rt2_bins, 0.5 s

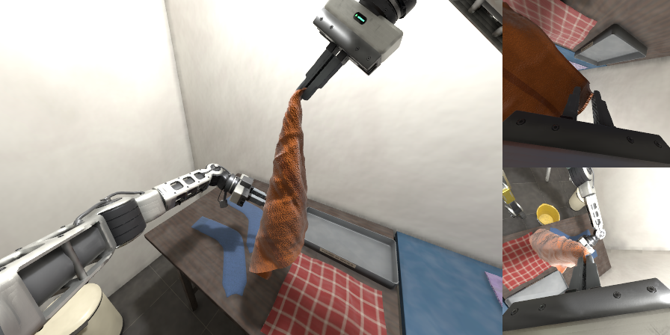R 473 -8 1365, 12 59 -80, 42 70 58, 3. L 585 60 1009, 1 -91 -41, 100 1 0, 22. Base. Head 12 28. Camera 129 19 1385, 86 18 -47, 21 -98 0

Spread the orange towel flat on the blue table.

0 128 128 128 128 128 128 255 130 126 128 128 128 128 232 128 128 128 128 128
